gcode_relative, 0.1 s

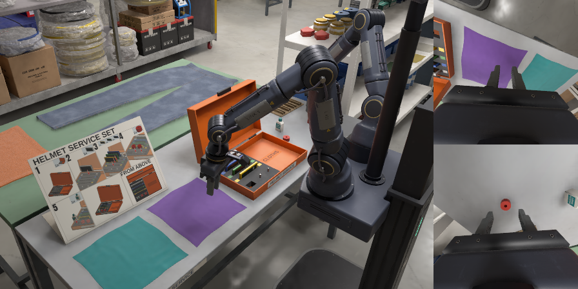R 423 -385 84, 9 -5 -99, 44 90 0, 56. L 300 483 182, 10 3 -99, -24 97 0, 25. Base. Camera -356 1205 976, 56 -63 -54, -75 -66 0

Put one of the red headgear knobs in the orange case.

T1 G91 G1 X2.3 Y-0.9 Z-11.1 A0.0 B0.0 C0.0 S46.8
